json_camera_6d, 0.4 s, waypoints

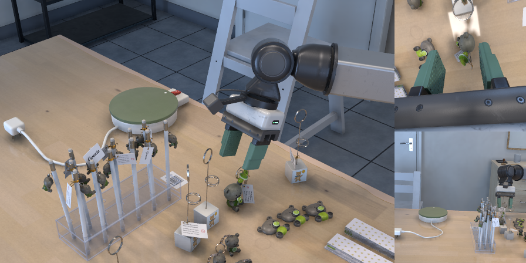R 79 45 1076, -28 92 28, -68 -39 62, 48. Camera 748, -2 -84 -55
{"arm": {"position": [0.079, 0.045, 1.076], "rotation": [-0.677, 0.017, -0.736, -0.681, -0.394, 0.617], "gripper": 0.048}}

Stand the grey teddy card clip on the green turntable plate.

{"arm": {"position": [0.079, 0.051, 1.081], "rotation": [-0.676, 0.014, -0.737, -0.680, -0.396, 0.616], "gripper": 0.048}}
